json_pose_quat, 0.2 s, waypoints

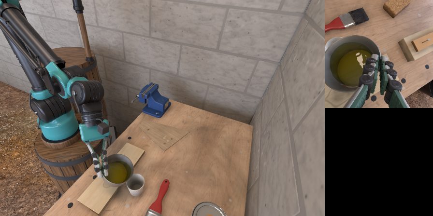R 642 169 153, 59 1 -81, 15 -98 10, 4. Camera 987 230 659, -74 28 -62, 32 95 5
{"arm": {"position": [0.642, 0.169, 0.153], "rotation": [0.025, 0.947, 0.089, 0.306], "gripper": 0.004}}

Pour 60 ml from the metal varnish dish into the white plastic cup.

{"arm": {"position": [0.642, 0.170, 0.152], "rotation": [0.033, 0.948, 0.092, 0.304], "gripper": 0.000}}
